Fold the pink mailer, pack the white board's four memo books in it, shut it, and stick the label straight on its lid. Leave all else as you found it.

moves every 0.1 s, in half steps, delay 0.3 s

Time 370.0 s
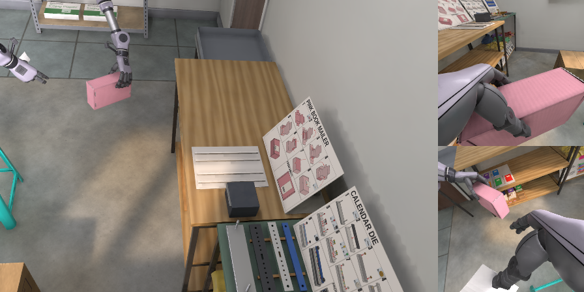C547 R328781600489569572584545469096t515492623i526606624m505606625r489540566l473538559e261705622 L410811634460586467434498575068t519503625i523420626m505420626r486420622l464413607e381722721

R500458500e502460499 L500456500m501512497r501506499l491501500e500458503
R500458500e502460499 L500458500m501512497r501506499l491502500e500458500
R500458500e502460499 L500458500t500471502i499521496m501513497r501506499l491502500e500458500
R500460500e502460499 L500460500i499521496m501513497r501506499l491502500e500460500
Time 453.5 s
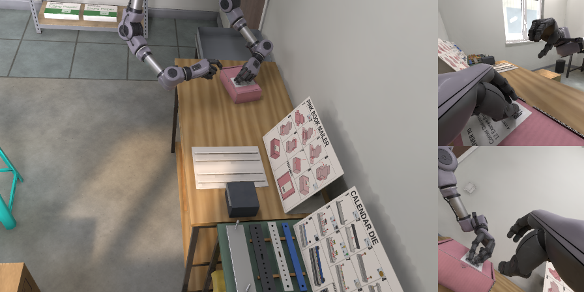C547 R534762611577555533551417522052t515514624i523580625m505580626r489540566l473538560e432739640 L566785635441578478505531595008t512465624i521442625m505442626r489460566l473462559e548729721

Rt500489500i501510500m500511500 Lt504499500
R500500500t500490500i501509500m500510500 L500500500
hold
L500498500
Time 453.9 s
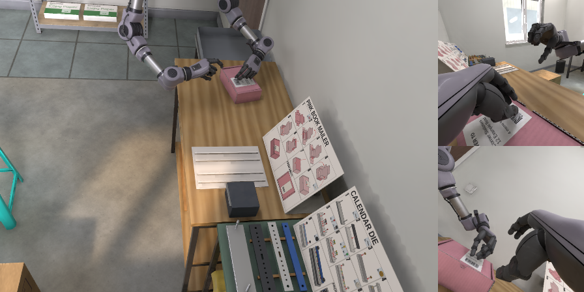C547 R534762611576555533551417522074t515502624i525591625m505591626r489540566l473538560e432738639 L567782635441578478505531595008t513465625i521442625m505442626r489460566l473462559e547730722

R502502499t501498500i500502500m500502500 L500494503i500499500
R500500497t501497500i500504500m500504500 L502484509500498500500
Rt500498500i500502500m500502500 L505476516502496499500t501501500i500498500m500498500
Rt500496499i500504499m500504499 L505472524502492499500t501502500i500498500
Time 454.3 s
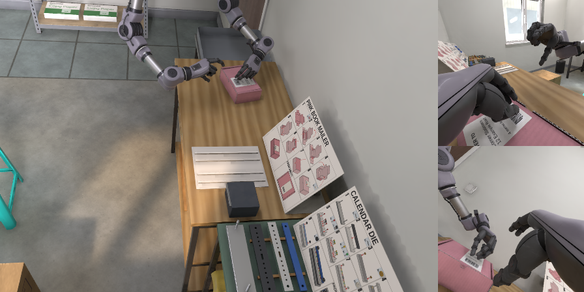C547 R534762611576555533551417522091t515494624i525599625m505599626r489540566l473538560e433738639 L567782635441578478505531595008t514465625i521442625m505442626r489460566l473462559e547730722

R499500498t500496499i500504499m500505500 L507474530502488499500
Rm500504500 L506478531504488499500t500503500i500497500m500497500
R500500500 L507480532504488499500t500502500i500499500m500498500
L507482532504486499500t500504500i500496500m500496500
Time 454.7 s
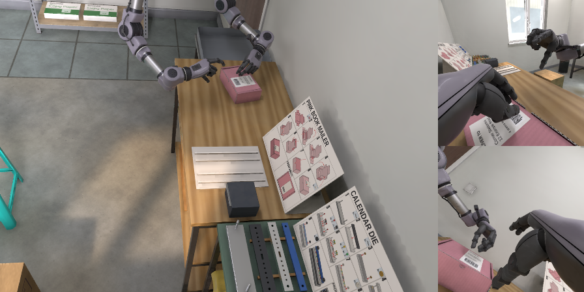C547 R534762610576555533551417522096t515489623i526605625m505605625r489540566l473538560e432738639 L568776640444579475500530596012t515466625i522440625m505440626r489460566l473462559e542735728

L510484536504484499500t500501500i500499500m500499500
L509486538503484498500t500504500i500496500m500496500
L509484541505484496500t500501500i500499500m500499500
L508484544506482498500t500504500i500496500m500496500
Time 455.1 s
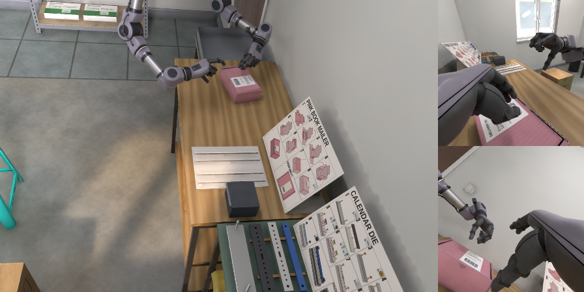C547 R534762610576555533551417522096t515488623i526606624m505606626r489540566l473538560e432738639 L570772646447580473491526596018t515470625i522437625m505437626r489460566l473462559e538738734

L508484544507480500500t500501500i500499500m500499500
L511484547507478500500t500504500i500496500m500496500
L510484550506478498500t500501500i500499500m500499500
L509484551506478498500t500504500i500496500m500496500
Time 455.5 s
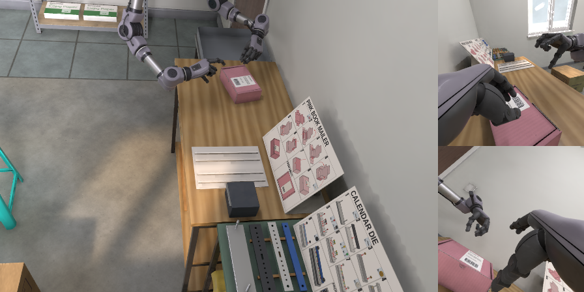C547 R534762610576555533551417522096t515488623i526606624m505606626r489540566l473538560e432738639 L572768657454583469476522595024t515473625i522433625m505433626r489460566l473462559e533742747

L508486547507480500500t500507500i501494500m500494500
L505492526t500510500i501491500m500491500
Lt500507500
hold
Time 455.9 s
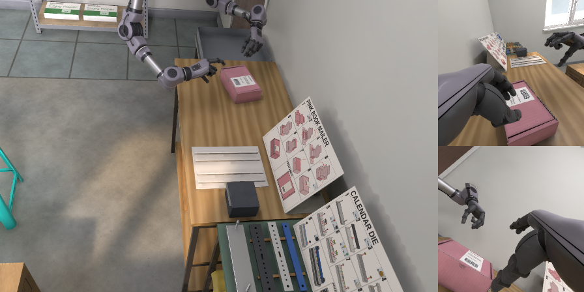C547 R534762610576555533551417522096t515488623i526606624m505606626r489540566l473538560e432738639 L575765667460585466461518590033t515477625i523429625m505429626r489460566l473462559e530742760

L500502497500500500500
hold
L500500500
L500500500
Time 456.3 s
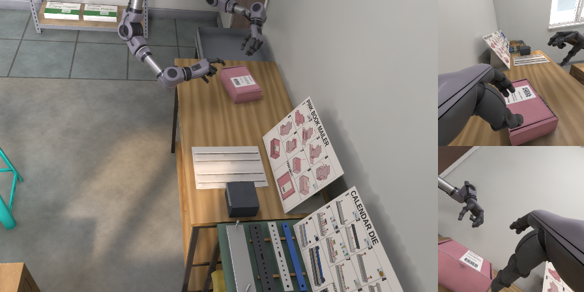C547 R534762610576555533551417522096t515488623i526606624m505606626r489540566l473538560e432738639 L575765668460585466460517590046t515484625i523422625m505422626r489460566l473462559e530742761

R501500502 L500502500
hold
hold
L498498507
L495494514500500503500t500501500
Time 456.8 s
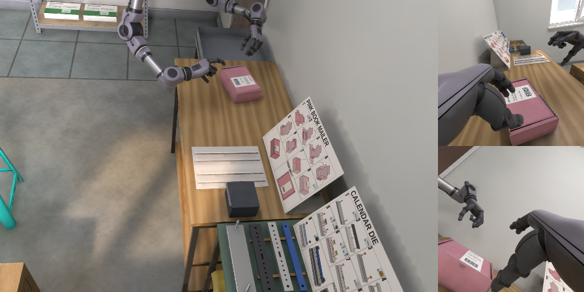C547 R534762611576555533551417522096t515488623i526606624m505606626r489540566l473538560e432738639 L575765668460585466460517590047t515484625i523422625m505422626r489460566l473462559e530742761

L495494519t500504500i500496500m500496500
L495494519500500503500t500501500i500499500m500499500
L493494518498502504500t500503500i500497500m500497500
L493496518t500501500i500499500m500499500
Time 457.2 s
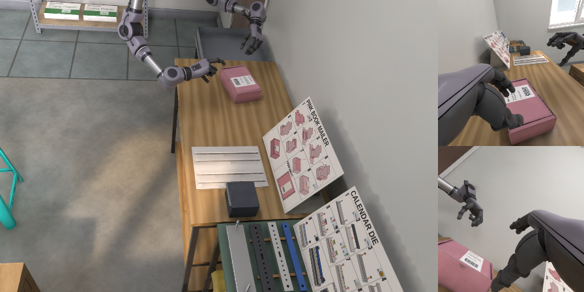C547 R534762611576555533551417522096t515488623i526606624m505606626r489540566l473538560e432738639 L574764671459585466460517590049t515485625i523421625m505421626r489460566l473462559e530742764

L496496518498500501500t500505500i500496500m500496500
L496496518500500503500t500501500i500499500m500499500
L493494518498500504500t500504500i500496500m500496500
L495494519t500501500i500499500m500499500
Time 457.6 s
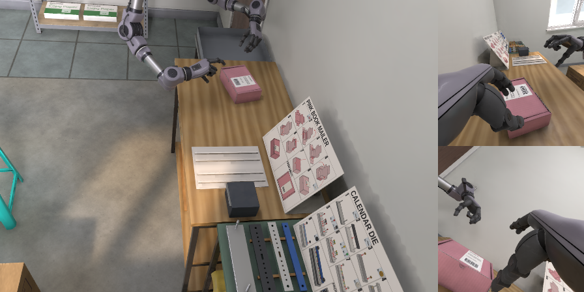C547 R534762610576555533551417522096t515488623i526606624m505606626r489540566l473538560e432738639 L573763674458584465460517590053t515487625i524419625m505419626r489460566l473462559e530742767

L496494518500502503500t500505500i500496500m500496500
L495494516500502503500t500502500i500499500m500499500
L495494516498500504500t500504500i500496500m500496500
L493496518t500502500i500498500m500498500
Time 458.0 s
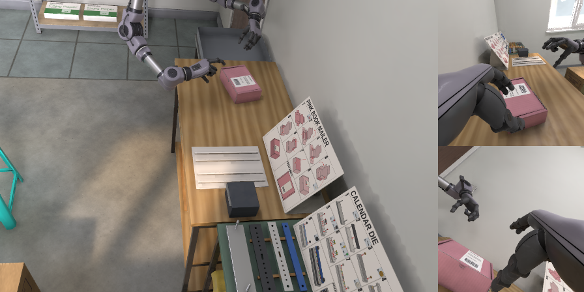C547 R534762610576555533551417522096t515488623i526606624m505606626r489540566l473538560e432738639 L572762678456583464460517590060t515490625i524416625m505416626r489460566l473462559e530741772

L495496519498500501500t500505500i500495500m500495500
L495496516498502501500t500507500i501493500m500493500
L497496510t500510500i501490500m500490500
L500498503t500511499m500489499
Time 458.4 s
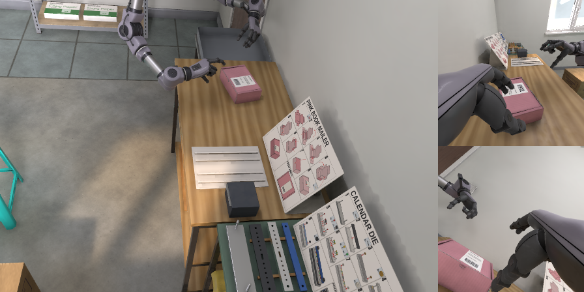C547 R534762610576555533551417522096t515488623i526606624m505606626r489540566l473538560e432738639 L570760682454581464460517590069t515495625i524412626m505411626r489460566l473462559e530740778

Lt501510498i501490499m500489499
Lt501507499i501492499m500492500
hold
hold
